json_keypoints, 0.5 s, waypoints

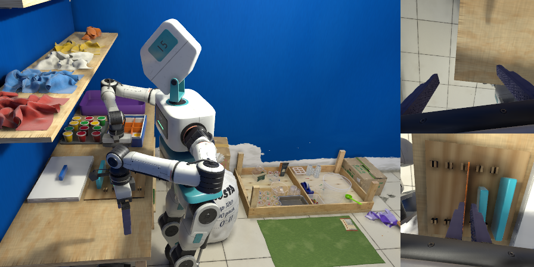R 335 -86 97, 0 -1 -100, 95 -30 0, 14. L 380 350 162, 0 0 -100, 0 -100 0, 128. Base. Camera 462 1201 956, -35 -81 -47, -93 37 5
{"right": {"points": [335.3, -85.3, 217.0, 319.2, -81.3, 96.9, 351.4, -91.5, 97.0]}, "left": {"points": [379.6, 350.2, 281.7, 379.7, 276.2, 161.7, 379.6, 424.2, 161.7]}, "base": [0.0, 0.0, 0.000]}

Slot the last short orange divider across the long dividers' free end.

{"right": {"points": [332.6, -74.4, 209.0, 316.3, -70.1, 89.0, 348.9, -78.9, 89.0]}, "left": {"points": [378.6, 350.1, 281.9, 378.8, 276.1, 161.9, 378.7, 424.1, 161.9]}}
